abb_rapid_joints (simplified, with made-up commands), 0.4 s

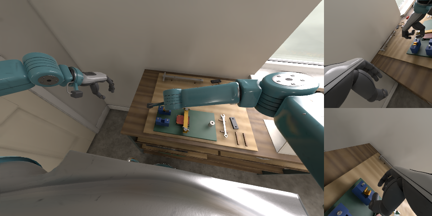R joints 84 8 -106 100 38 -78 102, 453 35 96, -2 2 -100, 100 5 -2, 12, tips 17 28 107, 17 66 108, 6 43 74. L joints 100 88 -105 131 63 -48 33, 411 320 199, 0 0 -100, -94 34 0, 33, tips 15 -23 124, 23 -70 126, 7 -71 126. Torso joints 327. Base. Camera 129 12 589, 53 9 -85, 17 -99 0
T_ROB_R: MoveAbsJ [83.9,8.3,-106.4,100.1,37.6,-78.4,101.9], v10, fine, tool0;
T_ROB_R: g_MoveTo 11.6;
T_ROB_R: Set_thumb [17.3,28.1,106.6];
T_ROB_R: Set_index [17.4,65.9,107.6];
T_ROB_R: Set_middle [6.2,43.5,74.2];
T_ROB_L: MoveAbsJ [99.8,87.6,-105.3,131.1,62.7,-48.1,33.1], v10, fine, tool0;
T_ROB_L: g_MoveTo 33.3;
T_ROB_L: Set_thumb [15.1,-22.6,124.4];
T_ROB_L: Set_index [23.5,-70.4,125.7];
T_ROB_L: Set_middle [6.7,-71.3,125.7];
Set_torso [327.4];
Set_base [0.0,0.0,0.0];

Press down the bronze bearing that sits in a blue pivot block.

T_ROB_R: MoveAbsJ [82.4,5.8,-107.0,94.7,36.5,-76.7,100.6], v60, fine, tool0;
T_ROB_R: g_MoveTo 11.8;
T_ROB_R: Set_thumb [17.4,28.0,106.6];
T_ROB_R: Set_index [17.3,65.6,107.6];
T_ROB_R: Set_middle [6.2,43.6,74.4];
T_ROB_L: g_MoveTo 33.1;
T_ROB_L: Set_thumb [15.0,-22.3,124.4];
T_ROB_L: Set_index [23.4,-70.4,125.7];
T_ROB_L: Set_middle [6.6,-71.5,125.7];
